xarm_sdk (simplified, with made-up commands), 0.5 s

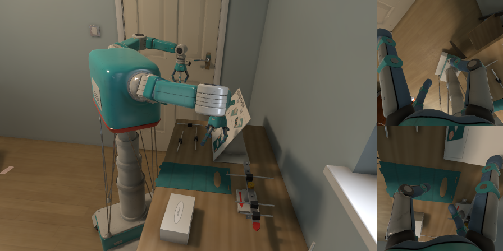R 314 -376 184, 0 1 -100, 31 -95 0, 54, tips 0 -34 123, 95 0 110, 0 33 123, -96 0 109. L 479 316 219, -1 0 -100, 88 -47 -1, 54, tips 0 34 123, 96 0 109, 0 -34 123, -95 0 110. Base. Camera -282 -1145 780, 44 76 -49, 88 -48 5
right.set_servo_cartesian([313.7, -375.7, 184.2, -179.7, -0.2, 18.1])
right.set_gripper_position(361)
right.move_thumb(0.0, -33.6, 123.0)
right.move_index(94.9, 0.0, 109.8)
right.move_middle(0.0, 33.5, 123.1)
right.move_ring(-96.0, 0.0, 108.7)
left.set_servo_cartesian([478.7, 316.2, 218.7, -179.6, 0.1, 61.8])
left.set_gripper_position(363)
left.move_thumb(0.0, 33.5, 122.9)
left.move_index(96.2, 0.0, 108.6)
left.move_middle(0.0, -33.7, 122.9)
left.move_ring(-94.7, 0.0, 109.9)
base.move(0.0, 0.0, 0.0)

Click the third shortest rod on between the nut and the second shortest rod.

right.set_servo_cartesian([316.0, -242.1, 169.1, -179.6, -0.2, 61.7])
right.set_gripper_position(362)
right.move_thumb(0.0, -33.0, 123.0)
right.move_index(96.8, 0.0, 108.3)
right.move_middle(0.0, 33.6, 123.0)
right.move_ring(-95.8, 0.0, 109.0)
left.set_servo_cartesian([479.1, 316.3, 218.5, -179.6, 0.1, 61.8])
left.move_thumb(0.0, 33.6, 122.8)
left.move_index(95.9, 0.0, 108.6)
left.move_middle(0.0, -33.8, 122.9)
left.move_ring(-96.5, 0.0, 108.2)
base.move(0.1, 0.0, 0.0)
